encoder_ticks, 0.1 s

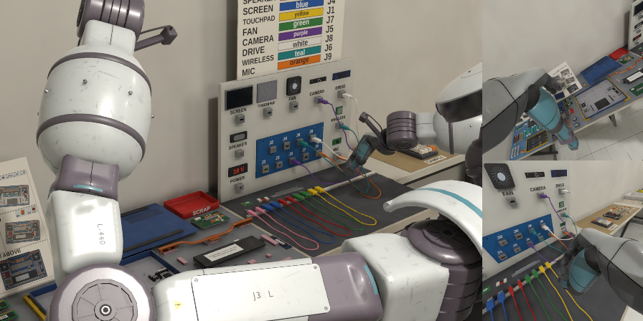R joints 120 71 -99 107 39 -58 122, 830 -440 128, 48 31 -82, 56 -83 2, 0, tips 24 46 133, 28 68 135, 9 54 93. L joints 129 77 -55 110 86 -98 30, 608 461 482, 0 0 -100, -100 0 0, 119, tips 21 14 152, 30 -130 154, 6 -130 154. Torso joints 380. Base. Camera -397 959 887, 72 -58 -38, -63 -78 1
3416,2852,919,3262,2488,1390,3440,0,24,46,133,28,68,135,9,54,93,3516,2929,1418,3299,3030,936,2393,119,21,14,152,30,-130,154,6,-130,154,380,0,0,2048

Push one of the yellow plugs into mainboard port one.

3371,2867,910,3269,2456,1468,3429,0,24,50,133,28,65,135,9,54,93,3516,2928,1418,3297,3029,936,2393,119,21,14,152,30,-130,154,6,-130,154,380,0,0,2048
